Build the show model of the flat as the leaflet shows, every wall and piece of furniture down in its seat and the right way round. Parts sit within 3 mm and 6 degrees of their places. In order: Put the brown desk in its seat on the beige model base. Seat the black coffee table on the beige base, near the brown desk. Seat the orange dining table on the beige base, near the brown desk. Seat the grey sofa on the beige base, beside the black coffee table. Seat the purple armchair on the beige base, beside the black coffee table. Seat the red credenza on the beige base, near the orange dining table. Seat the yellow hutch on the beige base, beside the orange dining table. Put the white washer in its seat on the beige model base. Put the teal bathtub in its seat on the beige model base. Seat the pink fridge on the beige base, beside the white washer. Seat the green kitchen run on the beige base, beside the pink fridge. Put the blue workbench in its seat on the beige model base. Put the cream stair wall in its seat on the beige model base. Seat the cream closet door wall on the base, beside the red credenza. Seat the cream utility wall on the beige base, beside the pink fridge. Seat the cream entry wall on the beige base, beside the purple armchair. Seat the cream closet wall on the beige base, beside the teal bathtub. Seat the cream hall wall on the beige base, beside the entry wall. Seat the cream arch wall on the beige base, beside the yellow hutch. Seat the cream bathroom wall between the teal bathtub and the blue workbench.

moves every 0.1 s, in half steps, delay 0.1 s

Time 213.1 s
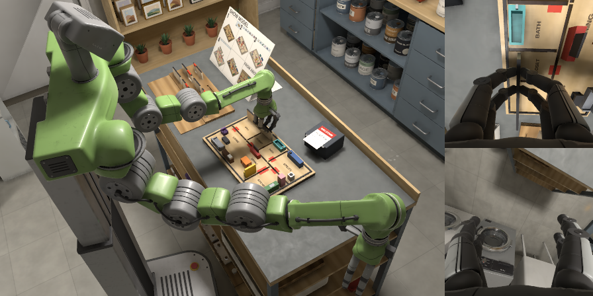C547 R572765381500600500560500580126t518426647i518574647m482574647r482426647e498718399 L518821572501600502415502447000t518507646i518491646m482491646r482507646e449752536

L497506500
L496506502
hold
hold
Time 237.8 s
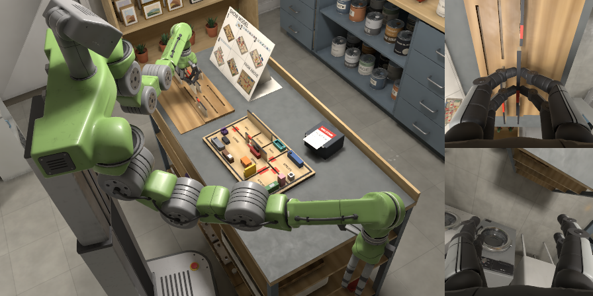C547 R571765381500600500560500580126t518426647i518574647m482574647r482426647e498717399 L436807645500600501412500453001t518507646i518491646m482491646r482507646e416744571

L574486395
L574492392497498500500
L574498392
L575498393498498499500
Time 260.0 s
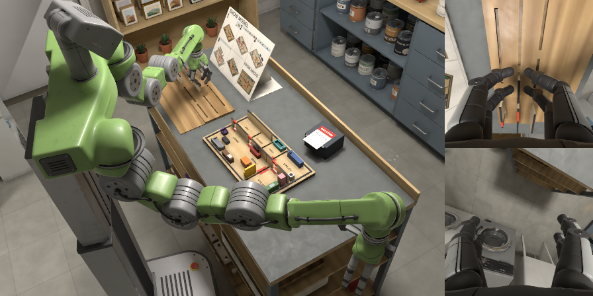C547 R572765381500600500560500580126t518426647i518574647m482574647r482426647e497716399 L447814650500600500412500453016t518516646i518484646m482484646r482516647e423739577

hold
B499503500
B497513500
B493527500
L495504506 B489539500
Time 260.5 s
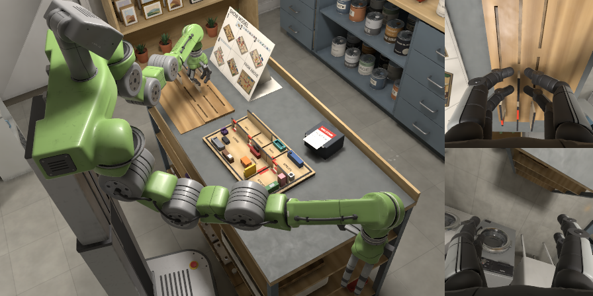C547 R571766383500600501560499580126t518426647i518574647m482574647r482426647e496716401 L446813652500600501412500453016t518516646i518484646m482484646r482516647e422739579

B487547500
B486551501
B486550501
B488543500
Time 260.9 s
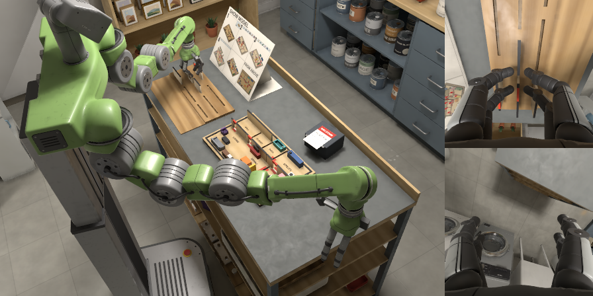C547 R560765404500600500560500580126t518426647i518574647m482574647r482426647e487717418 L434814672500600500412500453016t518516646i518484646m482484646r482516647e413739597

B492531500
B495517500
hold
hold
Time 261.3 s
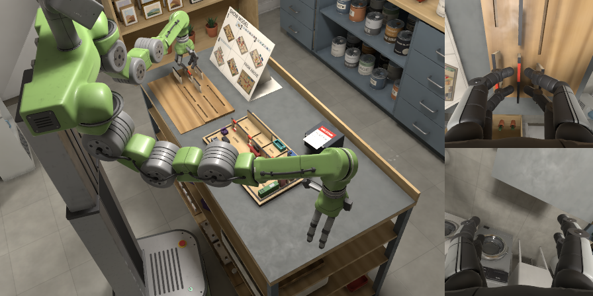C547 R554765415500600500560500580126t518426647i518574647m482574647r482426647e481716430 L429815683500600500412500453016t518516646i518484646m482484646r482516647e406740609

hold
hold
hold
hold
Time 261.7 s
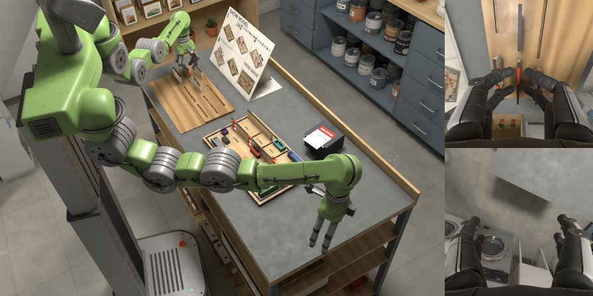C547 R555766412500600501560499580126t518426647i518574647m482574647r482426647e480716430 L430813681500600500412500453016t518516646i518484646m482484646r482516647e406739609

hold
hold
hold
hold
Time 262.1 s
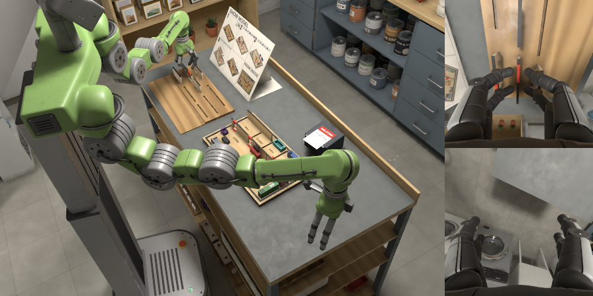C547 R554765414500600500560500580126t518426647i518574647m482574647r482426647e480716431 L429814682500600500412500453016t518516646i518484646m482484646r482516647e406739609

L494494498
L483494501
L465498504
L451506504
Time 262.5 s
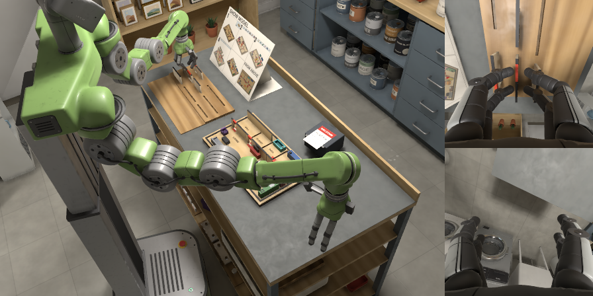C547 R555765413500600500560500580126t518426647i518574647m482574647r482426647e480716431 L428813682500600500412500453016t518516646i518484646m482484646r482516647e405739609

L444512504
L448514505
L460516502
L473514500
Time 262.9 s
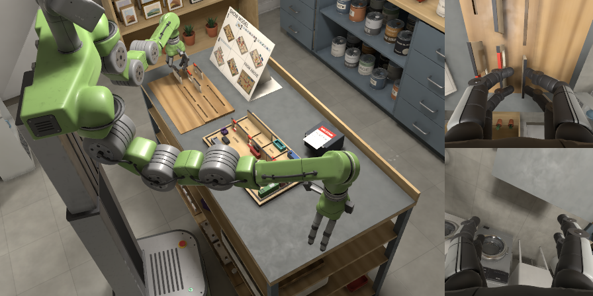C547 R554765413500600500560500580126t518426647i518574647m482574647r482426647e480716431 L417816684500600500412500453016t518516646i518484646m482484646r482516647e400741609

L484510500
L493506499
hold
hold
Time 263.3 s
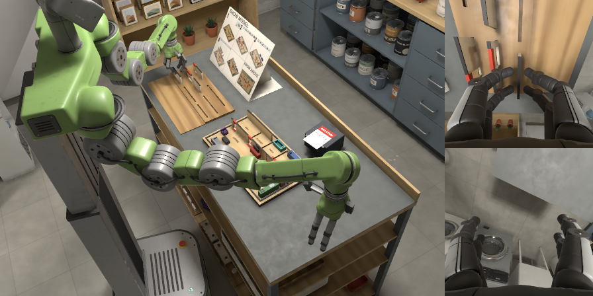C547 R555765413500600500560500580126t518426647i518574647m482574647r482426647e480716431 L414819684500600500412500453016t518516646i518484646m482484646r482516647e398742609

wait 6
L497498500
hold
hold
hold
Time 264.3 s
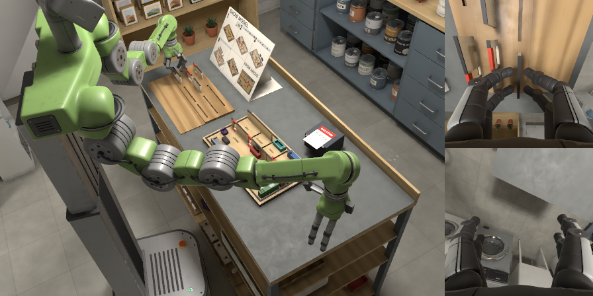C547 R555765413500600500560500580126t518426647i518574647m482574647r482426647e480716431 L414819684500600500412500453016t518516646i518484646m482484646r482516647e398742610

L497506497
L497516497
L499522499
L499522499
L500516497
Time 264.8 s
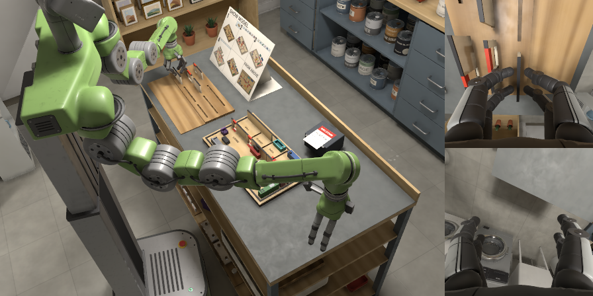C547 R555765413500600500560500580126t518426647i518574647m482574647r482426647e480716431 L414822684500600500412500453016t518516646i518484646m482484646r482516647e398743610

L499508499
hold
hold
hold
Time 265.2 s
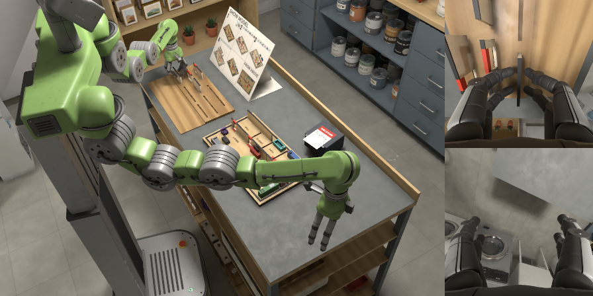C547 R555765413500600500560500580126t518426647i518574647m482574647r482426647e480716431 L414824684500600500412500453016t518516646i518484646m482484646r482516647e399743611

Lt500496500i500504500m500504500r500495500
hold
Lt500496500i500504500m500504500r500495499
Lt500496500i500505500m500504500r500494499
Lt500496500m500504500r500495500
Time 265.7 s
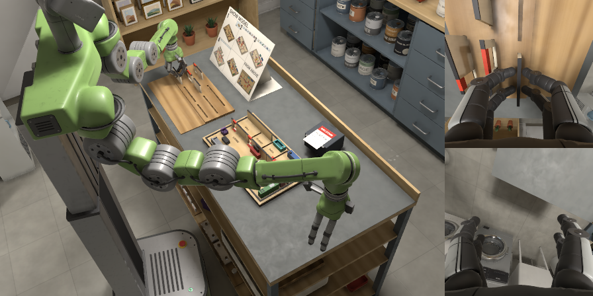C547 R555765413500600500560500580126t518426647i518574647m482574647r482426647e480716431 L414824684500600500412500453009t518512646i518487646m482487646r482512647e398743611

Lt500496500i500505500m500504500
Lt501500500i500502500m500501500r500499500
Lt500495498i500509496m500508496r500492496
Lt500490495i500516492m500515492r500484492
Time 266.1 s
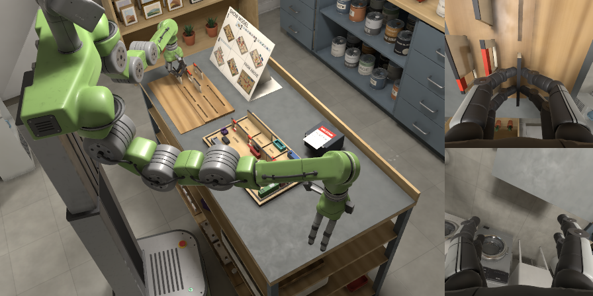C547 R555765413500600500560500580126t518426647i518574647m482574647r482426647e480716431 L414824684500600500412500453004t518509647i518490647m482489647r482509647e398743611

Lt500487493i500519490m500519490r500481490
hold
Lm500517492
hold
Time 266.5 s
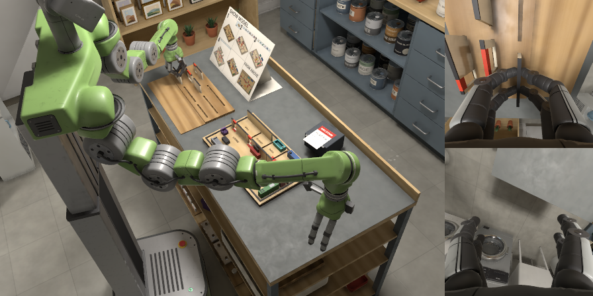C547 R555765413500600500560500580126t518426647i518574647m482574647r482426647e480716431 L414824684500600500412500453001t519508646i518492646m482491646r482508646e398743611

hold
L500486497
L500470497
L504444493500502500500
L512426481500506500500
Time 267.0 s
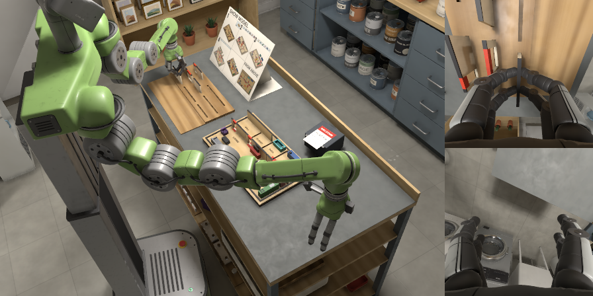C547 R555765413500600500560500580126t518426647i518574647m482574647r482426647e480716431 L414822684500600500412500453001t519508646i518492646m482491646r482508646e398743610

L530426457500514500500
L551438433500522500500
L570456412499528501500
L579474399497532500500
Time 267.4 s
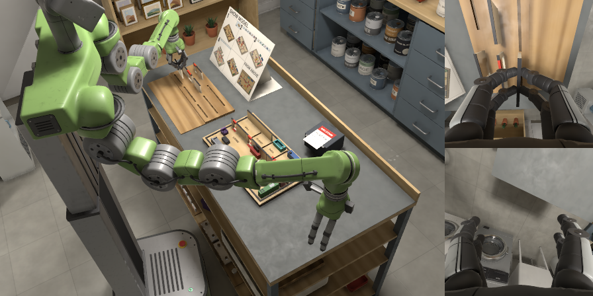C547 R554765413500600500560500580126t518426647i518574647m482574647r482426647e480716431 L420808677500600501408501462001t519508646i518492646m482491646r482508646e400743601

L583490394497534500500e522524426
R497498500 L585496394499536499500e521526431
L584498396499536499500
L583498394497536500500
